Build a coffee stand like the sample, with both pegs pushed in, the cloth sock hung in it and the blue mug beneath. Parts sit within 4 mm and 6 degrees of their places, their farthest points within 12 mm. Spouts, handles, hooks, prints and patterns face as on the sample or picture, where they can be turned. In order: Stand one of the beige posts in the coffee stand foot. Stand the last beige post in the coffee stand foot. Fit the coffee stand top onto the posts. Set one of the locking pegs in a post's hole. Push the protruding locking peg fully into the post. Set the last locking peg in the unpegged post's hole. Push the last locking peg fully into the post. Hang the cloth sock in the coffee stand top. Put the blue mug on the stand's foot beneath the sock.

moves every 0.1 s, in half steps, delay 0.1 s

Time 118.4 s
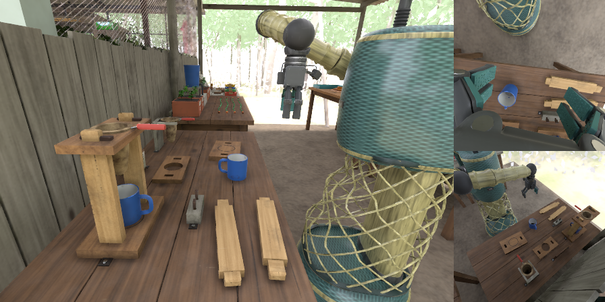C521 R550539434500600500483500402112e545458552

hold
B498500504
B494500514
B489500527
B484499540
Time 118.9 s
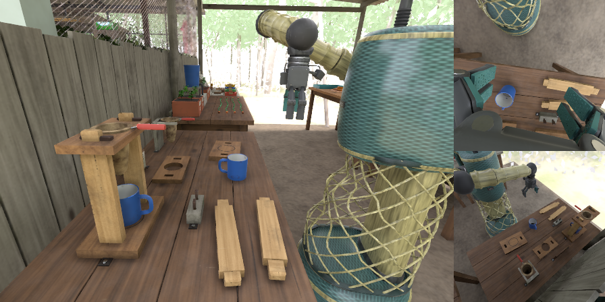C521 R556539427500600500488500401112e546458546

R502500496 B479499551
R502500496 B475499560
B472498567
B470498573
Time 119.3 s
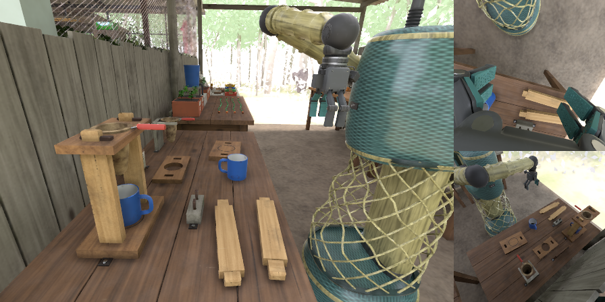C521 R582539405500600500508500400112e548458521

R503500498 B469498574
B469498573
R501498502 B470498570
B473498564
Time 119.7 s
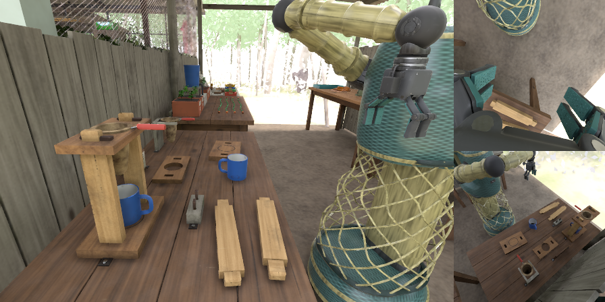C521 R617539386500600500529500404112e558458492

B477499556
B480499546
R497500502 B485499535
B491499522
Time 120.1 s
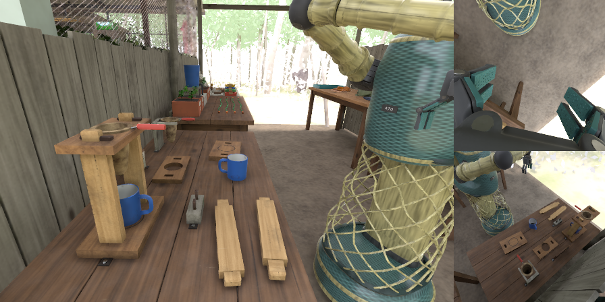C521 R637539380500600500540500409112e568458475

R496500501 B496500509
R494502502
hold
hold
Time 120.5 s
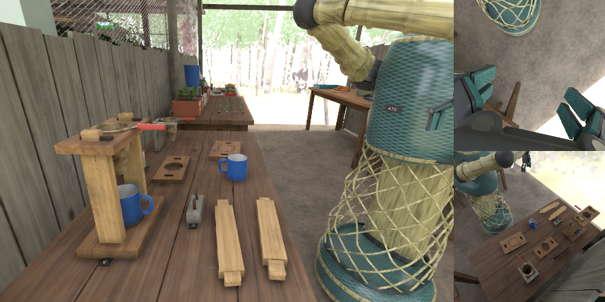C521 R639539379500600500542500409112e569458473

hold
R482506499501510502500
R459512499502520503500
R446514498504528505500
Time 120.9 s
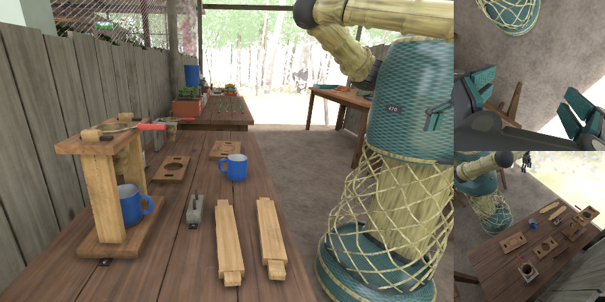C521 R635540379499600501535501406112e568458474

R443516498505532506500
R442518499505534506500
R443518498503534508495
R440520498503536508500
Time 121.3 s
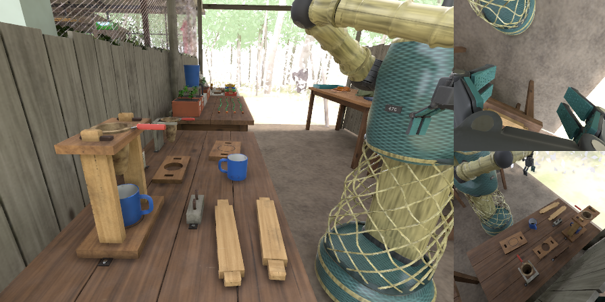C521 R622544379495600505510505401110e567457477

R438520497506536508493
R436522498506534508500
R430524498503534508496
R426526499503534508500
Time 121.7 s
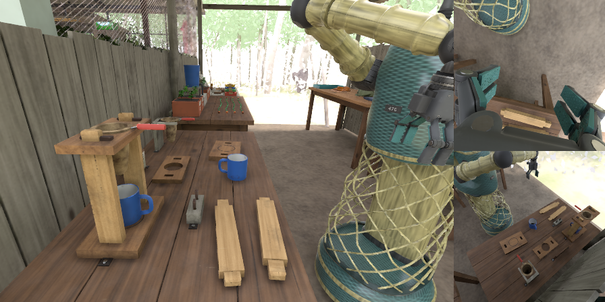C521 R608549378492599510483509402099e567457477

R423526498505534506496
R426528499505534506500
R429528499503534508497
R434526500504534509500
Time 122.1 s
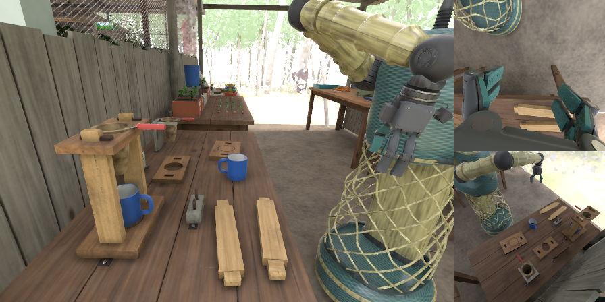C521 R589556378491598517454511412092e565460477

R440524500504534509496
R443522498503534508500
R444522500503534508497
R444526500505534506500
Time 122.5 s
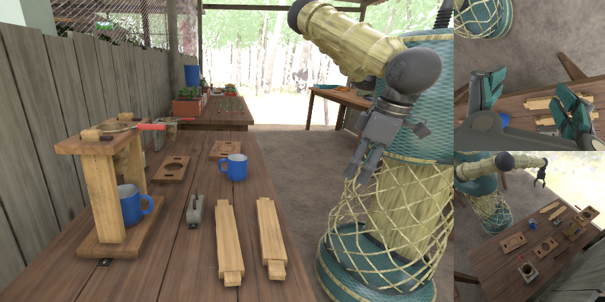C521 R577561378491597523432511427084e565462476

R443528498505534506497
R440530498504534509500
R438530497504536509500
R436530498503536508500
